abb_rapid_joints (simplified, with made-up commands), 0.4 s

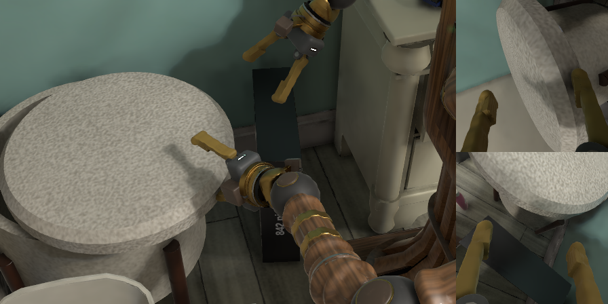R joints 152 67 -32 136 -26 36 110, 328 -395 461, 66 8 -75, 29 -94 16, 100. L joints 63 4 75 83 -12 28 -3, 456 -205 440, 49 -78 -40, -23 32 -92, 100. Torso joints 21. Camera 508 585 1281, -7 -70 -71, -98 16 -6
T_ROB_R: MoveAbsJ [152.3,67.4,-31.8,135.5,-25.6,36.2,110.5], v10, fine, tool0;
T_ROB_R: g_MoveTo 99.8;
T_ROB_L: MoveAbsJ [62.8,4.0,75.0,83.0,-12.0,28.0,-3.4], v10, fine, tool0;
T_ROB_L: g_MoveTo 100.0;
Set_torso [20.5];

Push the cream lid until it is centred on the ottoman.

T_ROB_R: MoveAbsJ [152.1,67.5,-31.6,135.3,-25.4,35.9,110.5], v10, fine, tool0;
T_ROB_L: MoveAbsJ [60.6,0.2,78.2,73.6,-17.4,22.4,-1.7], v100, fine, tool0;
